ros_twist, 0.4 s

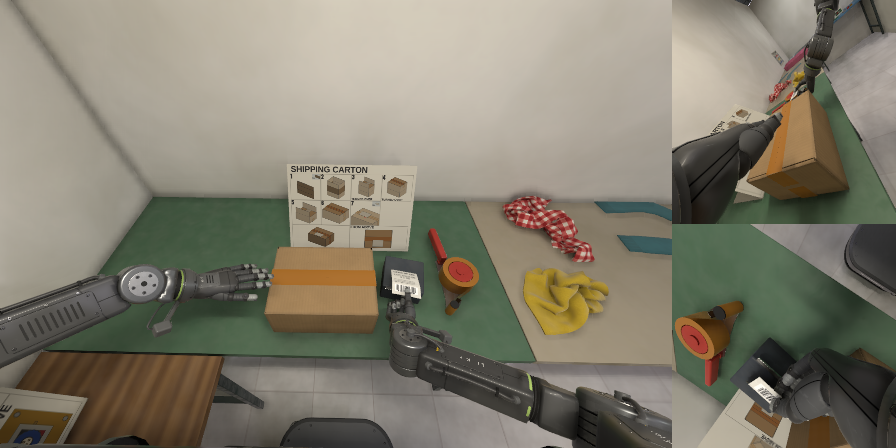R 445 -181 899, 98 -19 -1, 0 1 -100, 0, tips 13 30 105, 18 42 103, 6 41 102, -8 34 56, -18 33 50. L 385 232 974, 8 -17 -98, -42 89 -19, 25, tips 47 -87 62, 23 -121 81, 4 -129 85, -15 -122 81, -34 -103 72. Base. Camera 129 2 1538, 66 1 -75, 2 -100 0

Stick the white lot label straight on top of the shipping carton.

right_twist: {linear: {x: -0.008, y: 0.001, z: 0.145}, angular: {x: 0.00, y: 0.00, z: 0.00}}
right_gripper: {position: 0.000}
right_thumb: {thumb_x: 0.000, thumb_y: 0.000, thumb_z: 0.000}
right_index: {index_x: 0.000, index_y: 0.000, index_z: 0.000}
right_middle: {middle_x: 0.000, middle_y: 0.000, middle_z: 0.000}
right_ring: {ring_x: 0.000, ring_y: 0.000, ring_z: 0.000}
right_little: {little_x: 0.000, little_y: 0.000, little_z: 0.000}
left_twist: {linear: {x: 0.000, y: 0.000, z: 0.000}, angular: {x: 0.00, y: 0.00, z: 0.00}}
left_gripper: {position: 0.025}
left_thumb: {thumb_x: 0.000, thumb_y: 0.000, thumb_z: 0.000}
left_index: {index_x: 0.000, index_y: 0.000, index_z: 0.000}
left_middle: {middle_x: 0.000, middle_y: 0.000, middle_z: 0.000}
left_ring: {ring_x: 0.000, ring_y: 0.000, ring_z: 0.000}
left_little: {little_x: 0.000, little_y: 0.000, little_z: 0.000}
cmd_vel: {linear: {x: 0.000, y: 0.000}, angular: {z: 0.000}}
